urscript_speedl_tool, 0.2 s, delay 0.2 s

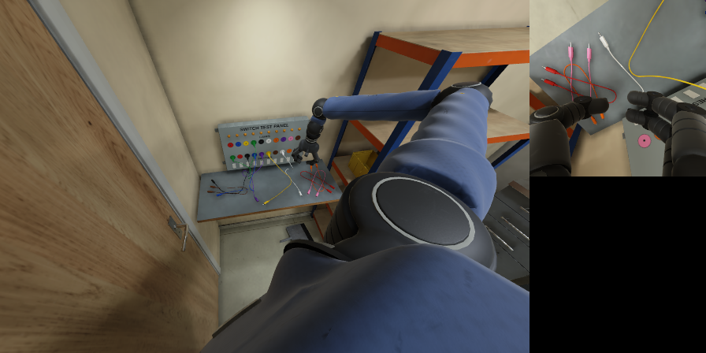R 235 723 802, -4 99 13, -92 -9 38, 26, tips 0 -25 159, 15 23 160, -15 23 160. Base. Head -44 46. Camera 914, 0 73 69, 100 0 0

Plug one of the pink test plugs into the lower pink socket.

speedl(in_tool([-0.076, -0.172, 0.064, 0.14, -0.11, 1.78]), a=5)
rq_move(212)
set_thumb([0.000, 0.000, 0.000])
set_index([0.000, 0.000, 0.000])
set_middle([0.000, 0.000, 0.000])
set_base([0.000, 0.000, 0.00])
set_head([0.00, 0.00])
